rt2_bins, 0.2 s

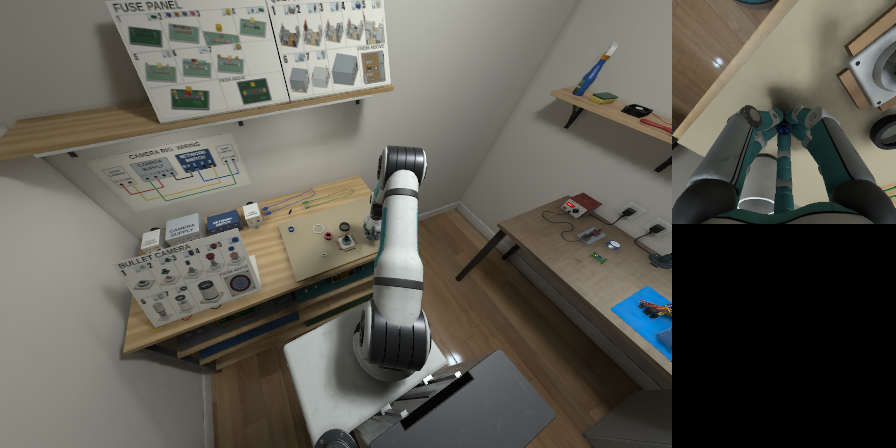R 524 -312 42, 0 0 -100, 98 -18 0, 17, tips 0 -16 148, 15 -4 148, 9 13 147, -10 14 147, -15 -4 148. Base. Camera 11 150 952, 56 -28 -78, -45 -89 0

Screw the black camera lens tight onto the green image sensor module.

0 128 128 128 128 128 128 253 128 124 127 131 127 128 130 130 128 129 127 128 125 127 128 128 128 128
